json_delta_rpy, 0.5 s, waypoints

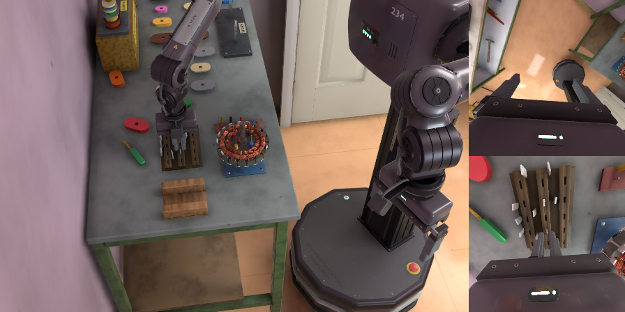R 541 -308 50, 0 0 -100, -91 42 0, 10. L 460 408 468, 0 0 -100, 0 -100 0, 110. Base. Camera 952 705 1269, -33 -56 -76, -85 53 -3

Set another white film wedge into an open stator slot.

{"right": {"position": {"x": -0.1, "y": -0.4, "z": -5.8}, "rotation": {"roll": -0.1, "pitch": -0.2, "yaw": -0.1}, "grip": 0.00}, "left": {"position": {"x": 0.0, "y": -0.2, "z": 0.1}}, "base": {"forward": 0.0, "left": -0.1, "turn_left": 0.0}}
